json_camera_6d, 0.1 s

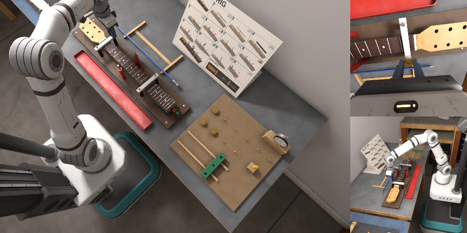R -289 -382 967, 2 31 95, -66 -71 24, 24. Camera 891, -2 -31 -95
{"arm": {"position": [-0.289, -0.382, 0.967], "rotation": [-0.749, 0.634, -0.194, -0.662, -0.709, 0.242], "gripper": 0.024}}

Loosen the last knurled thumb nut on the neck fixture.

{"arm": {"position": [-0.289, -0.382, 0.967], "rotation": [-0.402, 0.873, -0.276, -0.915, -0.378, 0.140], "gripper": 0.040}}
